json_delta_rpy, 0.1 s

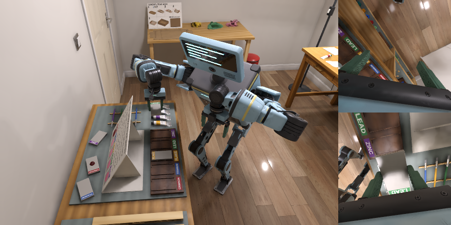R 446 -215 186, 0 0 -100, 74 -68 0, 58. L 408 144 214, 0 0 -100, 0 100 0, 110. Base. Camera 1152 521 972, -58 -52 -63, -66 75 -1

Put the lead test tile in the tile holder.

{"right": {"position": {"x": 6.2, "y": 11.5, "z": -10.1}, "rotation": {"roll": 0.2, "pitch": 0.1, "yaw": 8.5}, "grip": 0.48}}
